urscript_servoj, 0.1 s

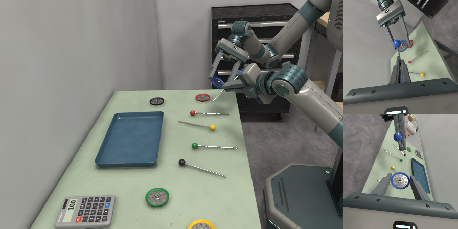R joints 31 10 -41 118 -136 74 -46, 545 136 144, 31 78 -54, 85 4 53, 66. L joints -5 35 15 134 -105 67 -87, 511 256 175, 62 -67 -41, -59 -6 -81, 4. Torso joints 776. Camera 508 1147 609, 20 -83 -52, -98 -19 -7
servoj([0.5373, 0.1759, -0.7237, 2.0602, -2.3719, 1.2868, -0.8090]) # right
rq_move(124) # right
servoj([-0.0798, 0.6120, 0.2544, 2.3301, -1.8273, 1.1750, -1.5128]) # left
rq_move(248) # left
set_torso([0.776])

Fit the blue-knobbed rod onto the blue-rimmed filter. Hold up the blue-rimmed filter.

servoj([0.5362, 0.1759, -0.7238, 2.0602, -2.3736, 1.2866, -0.8084]) # right
rq_move(143) # right
servoj([-0.1480, 0.4384, 0.3050, 2.3631, -1.6839, 1.0751, -1.3837]) # left
rq_move(255) # left
